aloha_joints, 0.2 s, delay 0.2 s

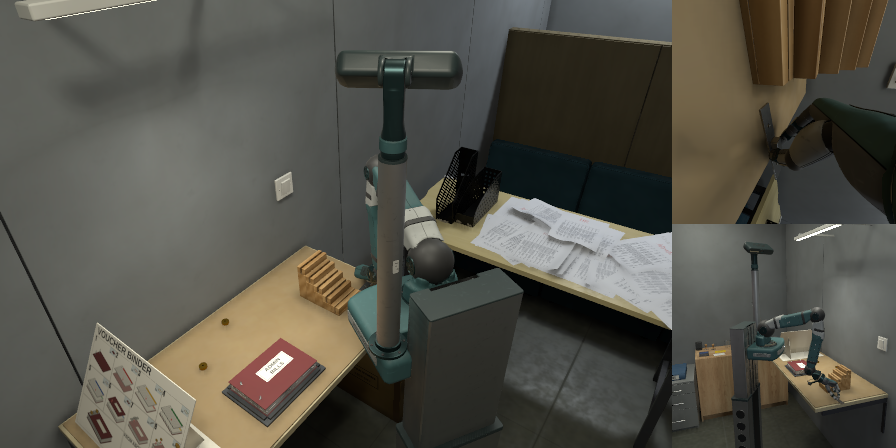R joints 3 67 125 -68 -58, 523 -48 26, 45 -54 -71, 77 64 1, 2, tips 16 34 124, 16 59 125, 7 44 66. Torso joints 879. Base. Camera -771 536 1188, 79 -28 -54, -36 -93 -4
[0.059, 1.173, 2.181, -1.185, -1.019, 0.02, 0.016, 0.034, 0.124, 0.016, 0.059, 0.125, 0.007, 0.044, 0.066, 0.879, 0.000, 0.000, 0.000]

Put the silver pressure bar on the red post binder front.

[0.020, 0.961, 2.247, -1.076, -1.079, 0.00, 0.016, 0.041, 0.122, 0.016, 0.054, 0.124, 0.007, 0.044, 0.066, 0.879, 0.000, 0.000, 0.000]
